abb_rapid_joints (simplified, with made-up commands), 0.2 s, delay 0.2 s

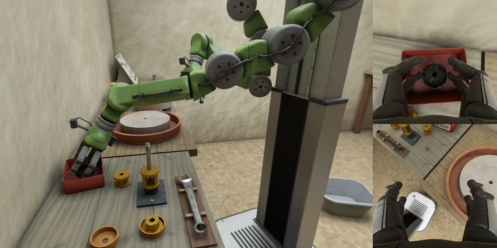R joints 32 -34 20 145 156 147 170, 328 -193 185, 46 35 -82, 50 -86 -9, 126, tips 18 -74 147, 18 74 147, -18 74 147, -18 -74 147. L joints -22 38 18 25 152 57 -82, 742 -29 46, 57 -5 -82, -9 -100 0, 50, tips 18 33 146, 18 -33 146, -18 -34 147, -18 34 147. Torso joints 744. Base. Camera 670 680 425, -35 -87 -36, -93 37 -1
T_ROB_R: MoveAbsJ [31.6,-33.8,19.9,145.0,155.6,147.2,169.7], v10, fine, tool0;
T_ROB_R: g_MoveTo 126.1;
T_ROB_R: Set_thumb [18.4,-73.8,146.7];
T_ROB_R: Set_index [18.4,73.7,146.7];
T_ROB_R: Set_middle [-18.4,73.7,146.7];
T_ROB_R: Set_ring [-18.4,-73.6,146.7];
T_ROB_L: MoveAbsJ [-22.4,38.0,18.1,25.4,151.9,56.7,-82.0], v10, fine, tool0;
T_ROB_L: g_MoveTo 50.0;
T_ROB_L: Set_thumb [18.2,33.0,146.2];
T_ROB_L: Set_index [18.4,-32.9,146.4];
T_ROB_L: Set_middle [-18.4,-33.8,146.5];
T_ROB_L: Set_ring [-18.4,33.7,147.1];
Set_torso [743.9];
Set_base [0.0,0.0,0.0];

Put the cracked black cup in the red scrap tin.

T_ROB_R: MoveAbsJ [31.6,-33.9,19.9,145.0,155.7,147.3,169.6], v10, fine, tool0;
T_ROB_L: MoveAbsJ [-22.3,40.8,13.8,23.6,152.4,52.8,-79.8], v100, fine, tool0;
T_ROB_L: g_MoveTo 62.6;
T_ROB_L: Set_thumb [18.2,38.9,146.2];
T_ROB_L: Set_index [18.4,-39.4,146.4];
T_ROB_L: Set_middle [-18.4,-35.4,146.8];
T_ROB_L: Set_ring [-18.4,35.1,145.7];
Set_base [0.1,0.1,0.0];
